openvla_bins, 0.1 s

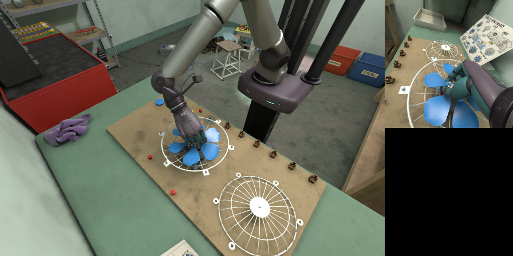R 37 36 628, 37 57 73, 35 65 -68, 6, tips 16 31 124, 16 58 125, 7 45 63, -11 43 56, -23 42 51. Base. Camera 626, -3 -65 -76

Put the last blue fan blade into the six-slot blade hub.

128 124 124 128 128 128 26 128 128 128 128 128 128 128 128 128 128 128 128 128 128 128 128 128 128
